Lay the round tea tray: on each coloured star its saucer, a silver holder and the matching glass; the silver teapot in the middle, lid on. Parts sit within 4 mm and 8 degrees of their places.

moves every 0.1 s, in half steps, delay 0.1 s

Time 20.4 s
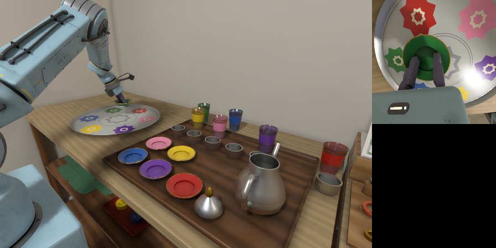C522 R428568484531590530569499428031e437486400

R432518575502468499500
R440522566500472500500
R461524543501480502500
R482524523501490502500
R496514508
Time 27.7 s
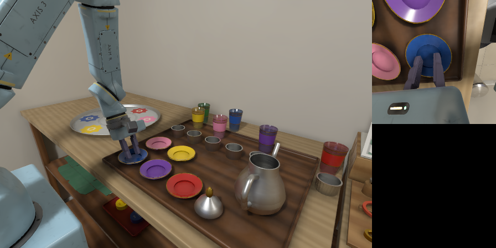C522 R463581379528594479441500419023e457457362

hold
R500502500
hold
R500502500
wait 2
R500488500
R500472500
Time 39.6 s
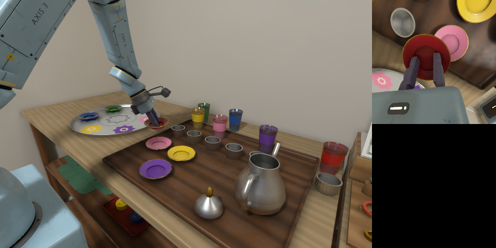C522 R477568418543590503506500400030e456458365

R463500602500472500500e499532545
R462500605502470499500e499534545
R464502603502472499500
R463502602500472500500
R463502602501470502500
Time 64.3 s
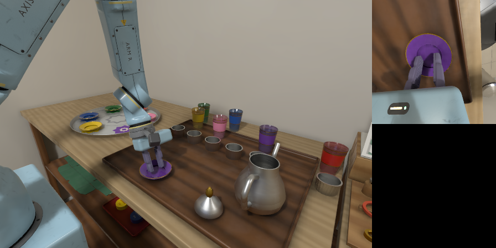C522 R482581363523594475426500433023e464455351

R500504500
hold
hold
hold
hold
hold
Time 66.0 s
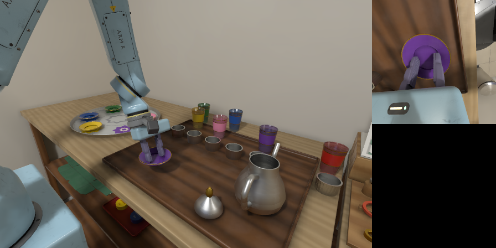C522 R480572366525594476429500429030e458450347

R453486587500470500500
R449492589500468500500
R451494591500468500500
R451496591500468500500
R449500589500468500500e493520542
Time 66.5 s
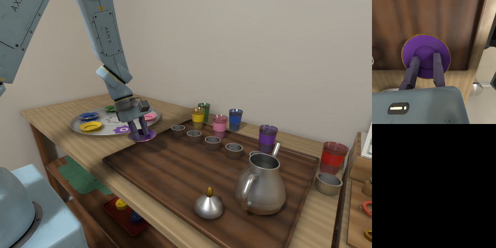C522 R467568390531594484452500412030e451451356

R448500590500468500500
R449502592501470502500
R449504592501470502500
R449506589500468500500
R449512589500468500500
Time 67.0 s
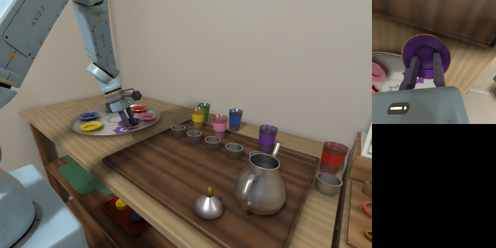C522 R453569415533594493480500402030e448457369

R451518585500470500500
R461526572500476500500
R470534551502482499500
R486536527
R496530508501496502500
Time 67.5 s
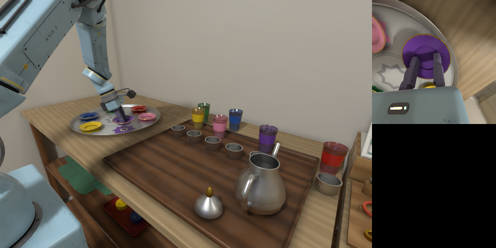C522 R441575436535594501505500400030e444467383

R500516500
hold
hold
hold
hold
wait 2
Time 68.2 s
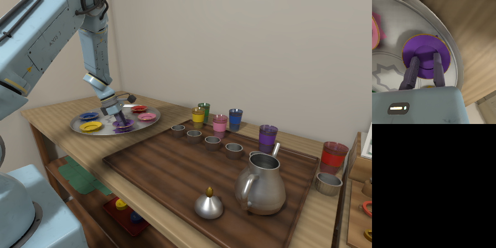C522 R440579437534594502506500400030e444470385

R498496501
hold
hold
hold
R497508500502500499500
R494516499504500499500
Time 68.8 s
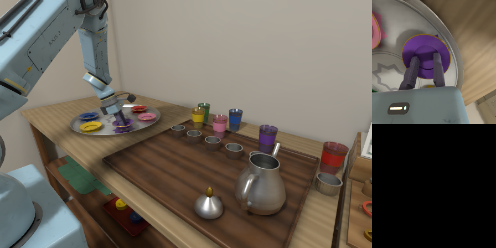C522 R440578437534594502506500400030e444470385

R496518501
R498514501
hold
hold
hold
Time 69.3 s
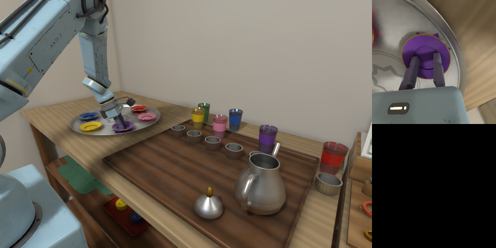C522 R439582437534594504506502400030e443471387

R500500500500500500490
R500500500500500500490
R500500500500500500490
hold
R500500500500500500503
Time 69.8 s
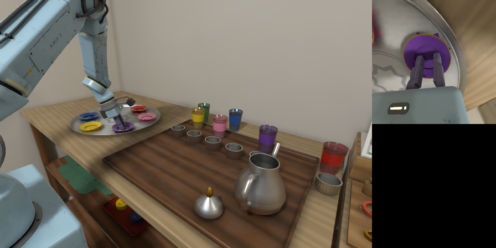C522 R439582437534594504507502400020e443471387

hold
hold
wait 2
R500486503
R501470504e507488486
R508456501
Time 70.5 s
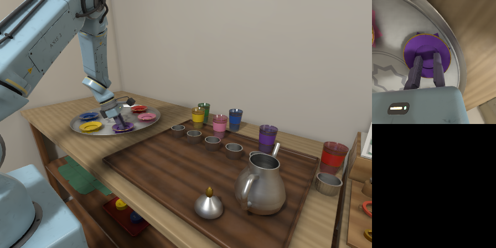C522 R439581437534594504506502400023e443471386

R523450494
R551456483500500497500
R580466474499500496540
R596478469499500496540
R601486468499500496540
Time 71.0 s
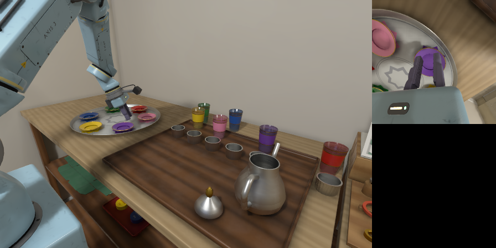C522 R450569434536593504507502400023e447463377

R602490467499500496534
R605494464499502496500
R604496465501500494500
R605500467499500493500e541504471
R598506468
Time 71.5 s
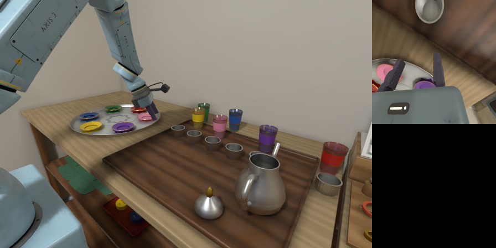C522 R479567425540592504506501400063e457461367

R588512471499500496500
R561516480
R534520490
R515514496
hold
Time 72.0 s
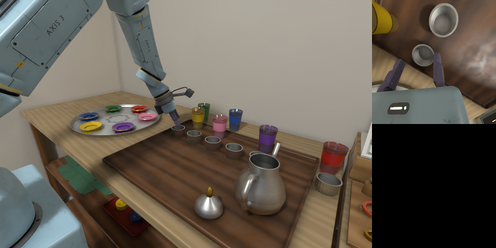C522 R499570419543590503506500400063e466464364

hold
hold
hold
R498508501
R498520501
R498532501
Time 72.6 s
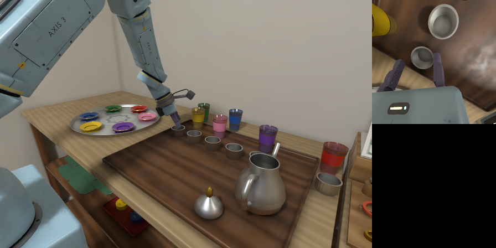C522 R499572419543590503506500400063e466464364

R500536503
R500524503
hold
hold
R500500500500500500460
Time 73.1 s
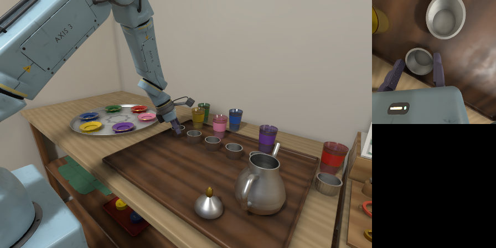C522 R499578419543590503506500400063e468468368

R500500500500500500460
R500500500500500500460
R500498500500500500460
R500500500500500500490
R500500500500500500490
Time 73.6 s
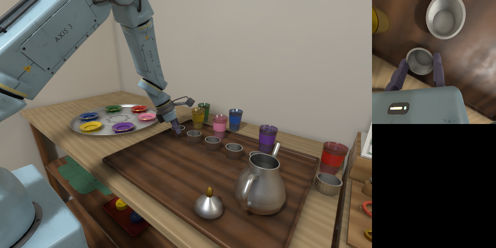C522 R499578419543590503506500400052e468468368

R500500500500500500490
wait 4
R500486500
R498470501
R492458506500498500500
R483454517500496500500
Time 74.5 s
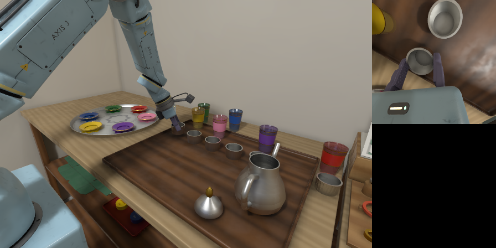C522 R498574419543590503506500400052e467466366

R461460538500490500500
R439472558500484500500
R427482572499480498500e475504529
R422488575500478500500
R421492577500478500500
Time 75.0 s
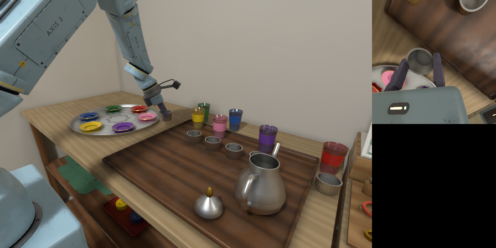C522 R484565433543590508520500402052e460463368

R421494577500478500500
R421496577502480499500
R421496577503480500500
R421498574500478500500
R424500574500478500500e473530543
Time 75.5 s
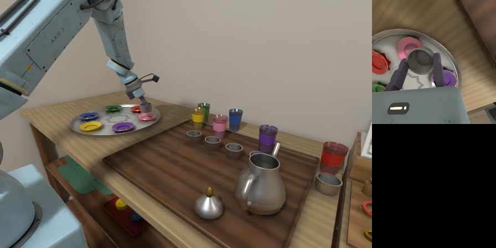C522 R462564454540590517539500408052e451468380

R421500577500478500500e472534544
R421500574500480500500e466536544
R421502574501480502500
R421504577501478502500
R422504575500478500500
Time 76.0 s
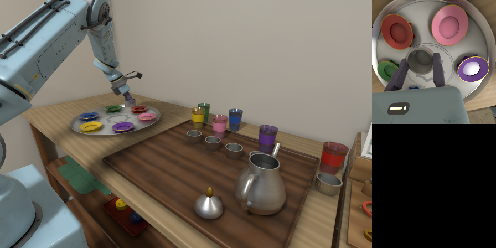C522 R440564475536590525557500418052e442477392

R419506575502478499500
R419510575502480499500
R423514573500480500500
R430522566500480500500
R444528552503484500500
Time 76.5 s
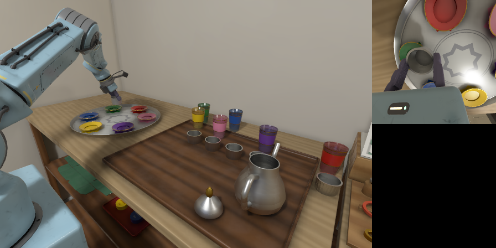C522 R418567495530590531572499430052e428492405

R468530530503492500500
R489528512500496500500
R500516503
hold
R502500499
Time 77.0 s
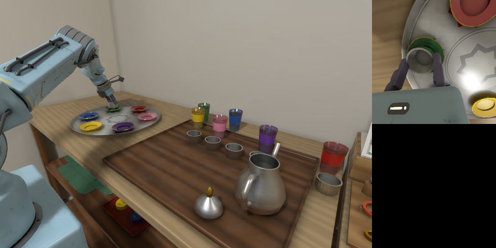C522 R412574501528590533576500435052e422503410

hold
hold
hold
R500510497
R502518496e510508502
R502520496
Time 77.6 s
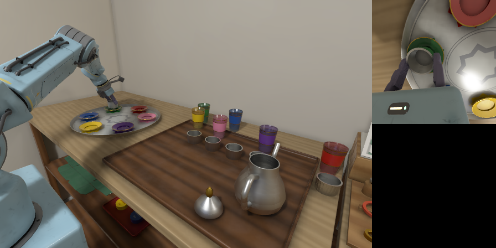C522 R412575500528590533576500435052e423503410

R499516498
R497508500
hold
hold
R498502501
R497496500
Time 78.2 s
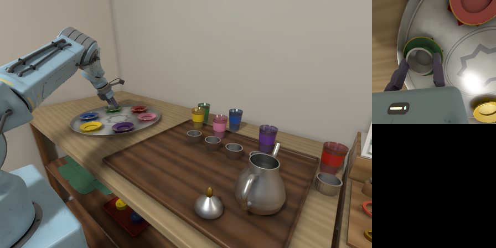C522 R412577500529590533576500435052e423504410

hold
R498498501
R498504501
R498508501
R500506500
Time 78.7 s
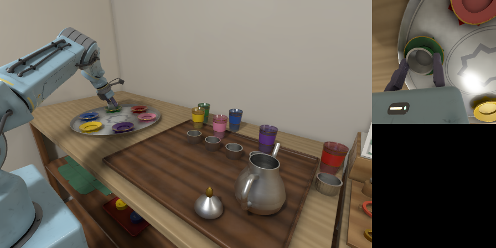C522 R412577500528590533576500435052e423504410

hold
hold
hold
R500502500500500500512
hold
hold
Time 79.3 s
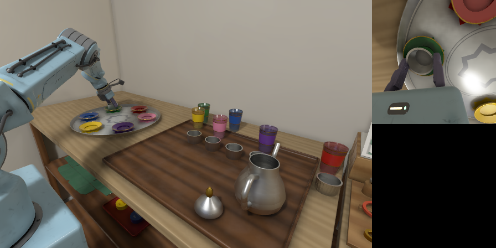C522 R412578500528590533576500435053e423504410

hold
hold
hold
R503484497
R506470495
R509456489500502500500
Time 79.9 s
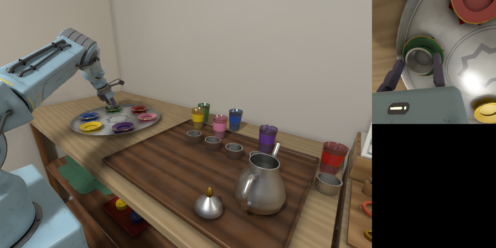C522 R412577500528590533576500435064e423504410

R516452484500504500500
R539460465500510500500
R563472445500514500500
R577482430500516500500e561436457
R581486425500518500500
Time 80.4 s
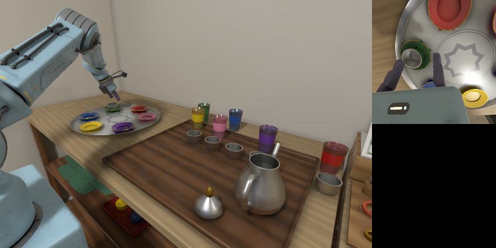C522 R421566492531590531571500430064e429490404

R582492424498520501500
R582494424498520501500
R584496422500518500500
R581496425500518500500
R582498424500520500500e543466451
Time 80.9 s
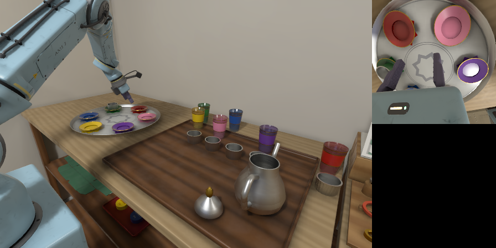C522 R444564471535590526558500419064e443475390

R582500424500520500500e543470451
R584500422497518500500
R582498424497518500500
R581500425500518500500
R582502424500520500500
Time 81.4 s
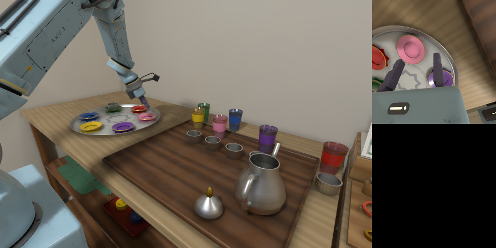C522 R466563450539590518543500410064e454466377

R582502424500520500500
R581504425500518500500
R581502425500518500500e534488456
R582506424500518500500e535492458
R582508424500518500500e530496462
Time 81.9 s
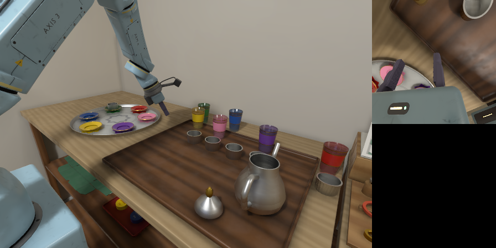C522 R489564429542590512526500403064e462461364

R581510425500518500500e529500463
R576516429500518500500e530504470
R570520434499516498500e529508476
R548524455500512500500e524512488
R526522475500506500500
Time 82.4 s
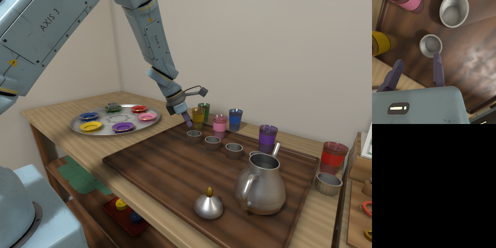C522 R511568409544590504509500400064e470461355

R509512492
R503504497
hold
hold
hold
R498512501
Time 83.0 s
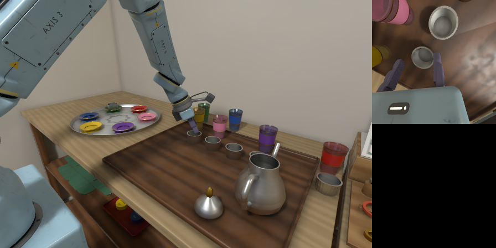C522 R514571406544590503507500400064e472463355

R498524501
R500534503
R500536503
R500524503
hold
